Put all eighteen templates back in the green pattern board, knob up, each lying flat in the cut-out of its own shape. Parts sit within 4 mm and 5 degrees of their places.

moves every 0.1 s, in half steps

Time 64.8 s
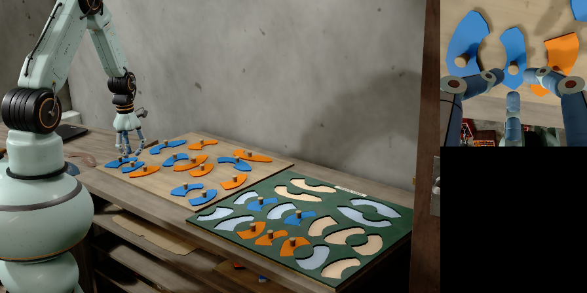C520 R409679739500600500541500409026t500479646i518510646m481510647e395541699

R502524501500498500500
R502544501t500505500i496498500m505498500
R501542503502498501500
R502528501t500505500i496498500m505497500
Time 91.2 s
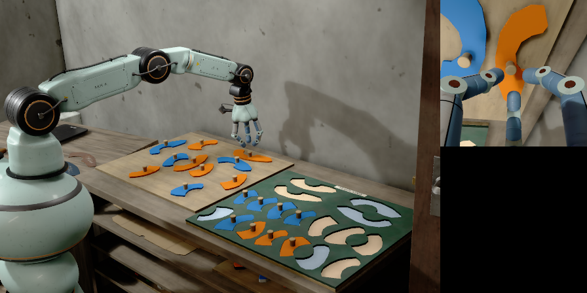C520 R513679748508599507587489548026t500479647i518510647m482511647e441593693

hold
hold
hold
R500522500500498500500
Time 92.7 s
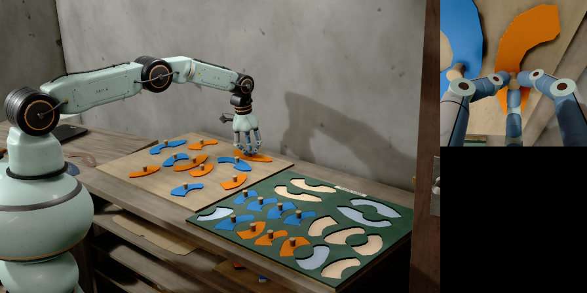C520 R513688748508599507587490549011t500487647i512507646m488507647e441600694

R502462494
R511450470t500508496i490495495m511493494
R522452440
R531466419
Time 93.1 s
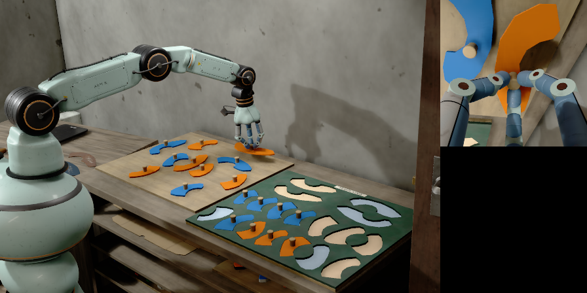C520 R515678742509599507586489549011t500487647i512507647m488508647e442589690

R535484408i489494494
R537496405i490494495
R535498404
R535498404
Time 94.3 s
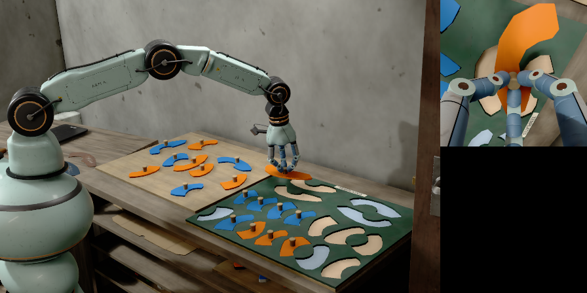C520 R539677679508599507586489549011t500487647i512506647m488508647e455583658

R531516418
R521526442
R511532470
R505522489
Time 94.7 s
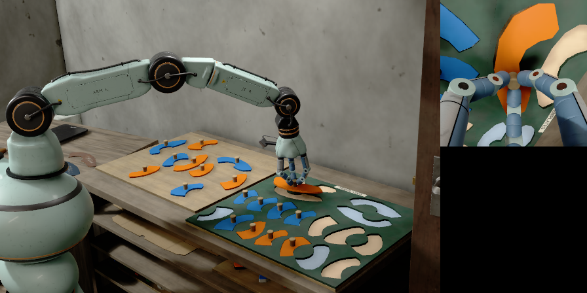C520 R544682666508599507587490549011t500487647i512506647m488508647e458590651

Rt500509496i488494493m512492493
Rt500510495i487494492m513491492
Rt500511494i485493491m514490491
Ri486493492
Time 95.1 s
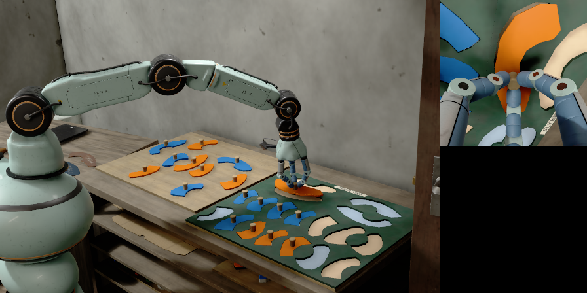C520 R544683666508599506586489549011t500487647i511506646m488507647e458591651

Rt500511495m515491491
R499504502
R499512502495502502500
R500518500494504504500
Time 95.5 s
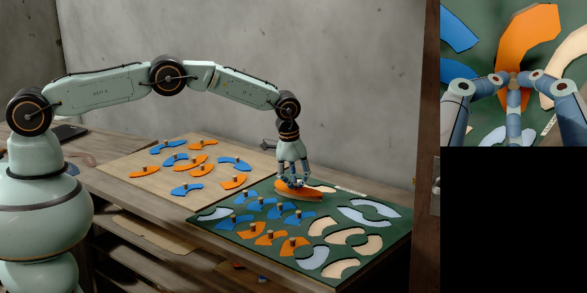C520 R544684666508600505587491549011t500487647i511506646m488507647e458592652

R500518500
R500516500t500508496i491495495m511493494
R498514499
R500510500
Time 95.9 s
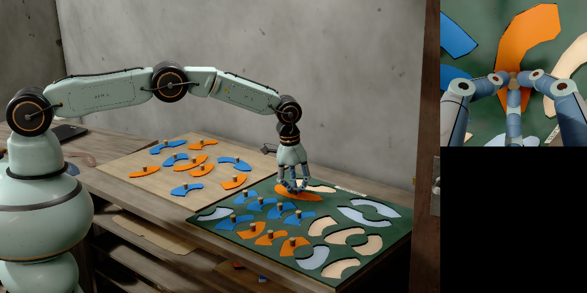C520 R544688666507600504587492548011t500487647i512506646m488507647e458596652

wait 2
Rt500507497i492496496m509494495
Rt500502499i497499499m503498499
Rt500499500i501501500m499501500
Rt500497500i503502500m497502500
Rt500496500i503502500m497502500
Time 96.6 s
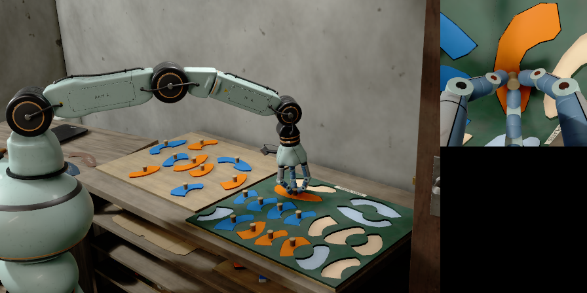C520 R544688666507600504587492548016t500484647i514508646m486508647e458597652

hold
Rm498501500
hold
R500496500t500497500i503502500m497501500
R500478500
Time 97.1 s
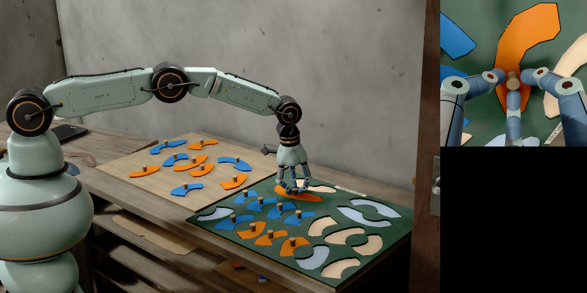C520 R544687666507600504587492548023t500480647i516509647m483510647e458596652

R493458501
R463450510500494500500m499501499
R428454519498488499500
R405470524497478501500
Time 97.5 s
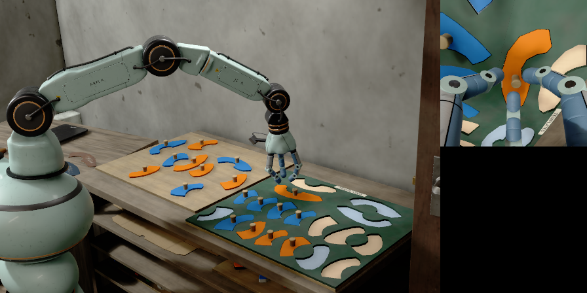C520 R534677669508600504584491553027t500479647i518510647m481511646e454578654

R395488526497466503500
R392498527496460505500
R392500527496458505500
R391500529496454505500
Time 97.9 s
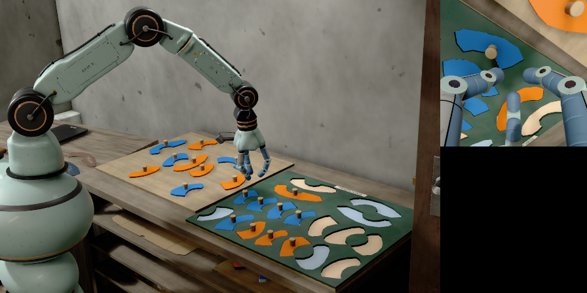C520 R510677675506600503564494576027t500479647i518510647m481511646e444559658

R394500528496454505500
R392500527496456505500
R390500528496456505500
R394500528498456506500
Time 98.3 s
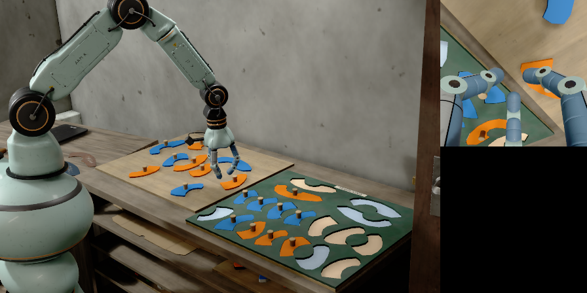C520 R486677681503600501535498594027t500479647i518510647m481511646e434547663

R394502528498456506500
R397502527498458504500
R402504525498462504500
R424510519498474504500
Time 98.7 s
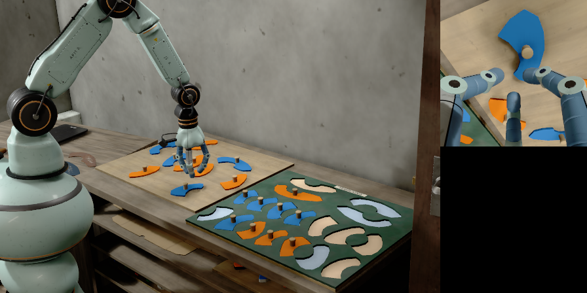C520 R464677686501600500506500600027t500479647i518510647m481511646e425540668

R448514515498484504500
R473510508
hold
hold
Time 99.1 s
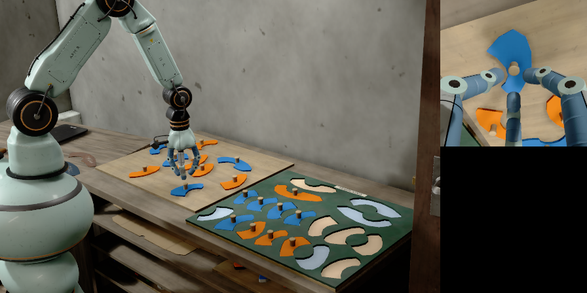C520 R459679687500600500501500600027t500479647i518510647m481511646e423540670

hold
R500524500500498500500
R500546500t500506499i496498500m504498500
R502544501
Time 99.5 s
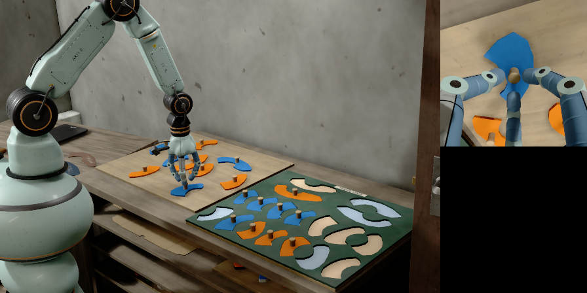C520 R459685687499600499500501600023t500482647i517510647m483510646e426543671

R502530501t500506500i496497500m504498500
R500514500t500504500i495497500m504498500
Rt500504500m504498500
Rt500500499i500500499m504498500
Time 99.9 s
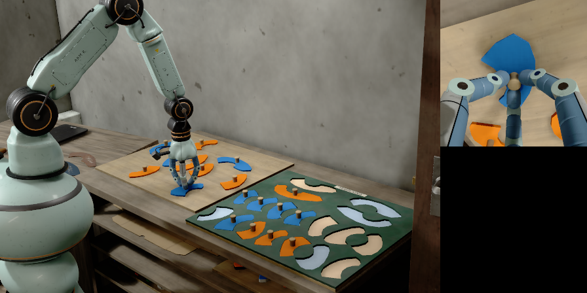C520 R459688687500600500501500600014t500486647i513508647m487508647e429546672

Rt500501500i498499499m500499500
Rt500505498i493496496m505497497
Rt500509497i488493495m509495495
Rt500508496m509495495
R500492500
R500484500
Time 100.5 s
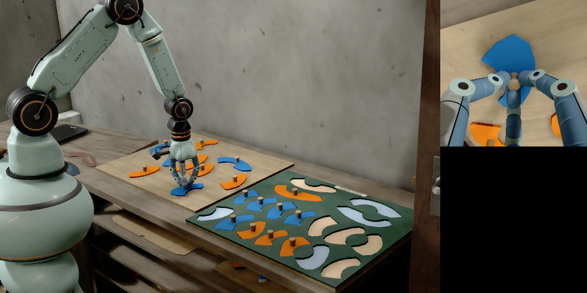C520 R459687687500600500501500600012t500487646i512507647m488507646e428545672

R500476500500508500500i490493494
R501470498500522500500
R507468488500542500500
R515468476500562500500
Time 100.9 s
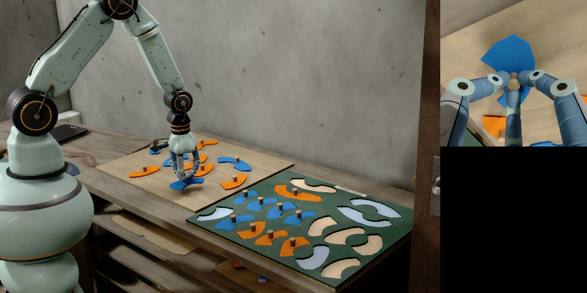C520 R460681686500600500518500598012t500487646i512507647m487507646e425541670

R520474465500574500500
R523482458500580500500t500509496i489493493m511494494
R526490455500584500500t500510495i487492492m512493493
R527494453500584500500t500511495i487491492m513493493
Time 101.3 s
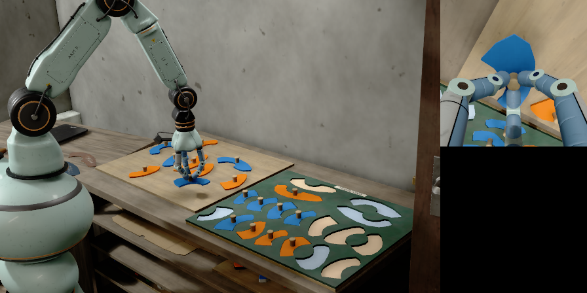C520 R465677678500600500570500571011t500487646i512507646m488507646e425539664

R525496452500582500500
R524500454500582500500
R524500454498582499500
R527500453498584499500
